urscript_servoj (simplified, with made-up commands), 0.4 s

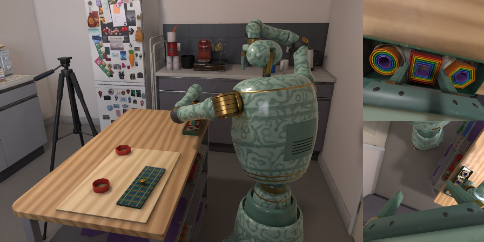R joints 151 34 -91 101 -95 135 -157, 387 -140 394, 0 0 -100, 0 100 0, 110. L joints 78 21 -63 82 110 -129 -33, 577 123 30, 1 0 -100, 75 -66 0, 68. Torso joints 224. Base. Camera -877 953 695, 83 -42 -36, -46 -89 -2
right: servoj([2.6300, 0.5987, -1.5892, 1.7626, -1.6650, 2.3516, -2.7427])
right: rq_move(0)
left: servoj([1.3679, 0.3689, -1.0946, 1.4272, 1.9121, -2.2458, -0.5756])
left: rq_move(97)
set_torso([0.224])
set_base([0.000, 0.000, 0.0000])

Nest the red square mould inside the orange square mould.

right: servoj([2.6301, 0.5982, -1.5898, 1.7614, -1.6653, 2.3521, -2.7439])
left: servoj([1.3635, 0.3659, -1.0928, 1.4217, 1.9053, -2.2436, -0.5898])
left: rq_move(62)
set_base([0.000, 0.000, -0.0001])
